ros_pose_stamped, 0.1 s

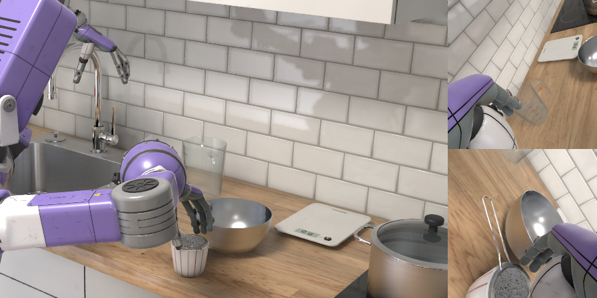R 489 58 87, 23 -18 -96, 58 81 -1, 76, tips 15 1 124, 21 93 125, 4 92 126, -12 93 122. L 318 483 330, 0 0 -100, -100 0 0, 96, tips 15 12 123, 21 -106 124, 4 -106 125, -13 -107 122. Camera 282 -1371 730, 18 94 -30, 98 -18 4
right_pose: {position: {x: 0.4888, y: 0.0581, z: 0.0869}, orientation: {x: 0.300, y: 0.943, z: -0.051, w: 0.136}}
right_gripper: {position: 0.0763}
right_thumb: {thumb_x: 0.0150, thumb_y: 0.0012, thumb_z: 0.1244}
right_index: {index_x: 0.0211, index_y: 0.0926, index_z: 0.1251}
right_middle: {middle_x: 0.0039, middle_y: 0.0923, middle_z: 0.1255}
right_ring: {ring_x: -0.0123, ring_y: 0.0930, ring_z: 0.1217}
left_pose: {position: {x: 0.3179, y: 0.4827, z: 0.3303}, orientation: {x: -0.708, y: 0.707, z: 0.000, w: 0.000}}
left_gripper: {position: 0.0960}
left_thumb: {thumb_x: 0.0150, thumb_y: 0.0120, thumb_z: 0.1231}
left_index: {index_x: 0.0211, index_y: -0.1057, index_z: 0.1242}
left_middle: {middle_x: 0.0040, middle_y: -0.1062, middle_z: 0.1253}
left_ring: {ring_x: -0.0126, ring_y: -0.1069, ring_z: 0.1215}

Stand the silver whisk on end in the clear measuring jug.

right_pose: {position: {x: 0.4860, y: 0.0610, z: 0.1029}, orientation: {x: 0.300, y: 0.943, z: -0.051, w: 0.136}}
right_gripper: {position: 0.0837}
right_thumb: {thumb_x: 0.0150, thumb_y: -0.0027, thumb_z: 0.1244}
right_index: {index_x: 0.0212, index_y: 0.0959, index_z: 0.1251}
right_middle: {middle_x: 0.0039, middle_y: 0.0963, middle_z: 0.1255}
right_ring: {ring_x: -0.0123, ring_y: 0.0969, ring_z: 0.1217}
left_pose: {position: {x: 0.3158, y: 0.4806, z: 0.3133}, orientation: {x: -0.689, y: 0.725, z: 0.000, w: 0.000}}
left_gripper: {position: 0.0852}
left_thumb: {thumb_x: 0.0150, thumb_y: 0.0010, thumb_z: 0.1241}
left_index: {index_x: 0.0211, index_y: -0.0947, index_z: 0.1252}
left_middle: {middle_x: 0.0040, middle_y: -0.0952, middle_z: 0.1253}
left_ring: {ring_x: -0.0126, ring_y: -0.0959, ring_z: 0.1215}
